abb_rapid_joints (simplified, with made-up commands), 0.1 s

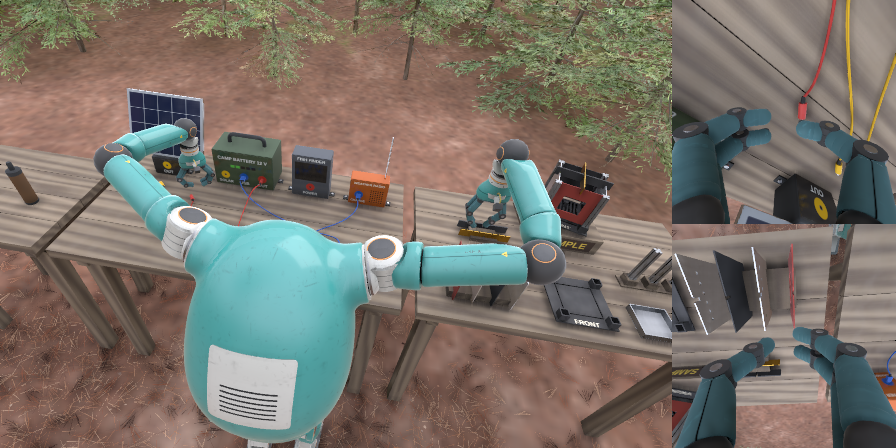R joints 116 121 -76 104 -70 103 102, 358 -513 249, 1 0 -100, 1 100 0, 20, tips 0 -19 145, 12 18 147, -12 18 147. L joints 99 88 -82 82 -79 79 141, 535 457 66, 0 0 -100, -58 82 0, 24, tips 0 21 130, 12 -20 130, -12 -20 131. Torso joints 405. Base. Camera -496 -159 950, 73 6 -68, 15 -99 8
T_ROB_R: MoveAbsJ [115.5,120.9,-75.9,103.9,-70.4,103.3,102.3], v10, fine, tool0;
T_ROB_R: g_MoveTo 20.0;
T_ROB_R: Set_thumb [0.0,-19.1,145.5];
T_ROB_R: Set_index [11.5,17.7,146.6];
T_ROB_R: Set_middle [-11.5,18.4,146.7];
T_ROB_L: MoveAbsJ [98.5,87.5,-82.1,81.8,-78.6,79.3,141.3], v10, fine, tool0;
T_ROB_L: g_MoveTo 24.3;
T_ROB_L: Set_thumb [0.0,21.0,129.6];
T_ROB_L: Set_index [11.5,-20.4,130.3];
T_ROB_L: Set_middle [-11.5,-20.3,130.5];
Set_torso [404.6];
Set_base [0.0,0.0,0.0];

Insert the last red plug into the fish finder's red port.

T_ROB_R: g_MoveTo 20.5;
T_ROB_R: Set_thumb [0.0,-19.5,145.3];
T_ROB_R: Set_index [11.5,17.6,146.6];
T_ROB_R: Set_middle [-11.5,18.3,146.6];
T_ROB_L: MoveAbsJ [97.0,89.0,-82.0,79.2,-77.8,78.8,140.9], v300, fine, tool0;
T_ROB_L: g_MoveTo 24.1;
T_ROB_L: Set_thumb [0.0,20.9,129.6];
T_ROB_L: Set_index [11.5,-20.7,130.5];
T_ROB_L: Set_middle [-11.5,-20.5,131.1];
Set_base [0.2,0.0,0.0];
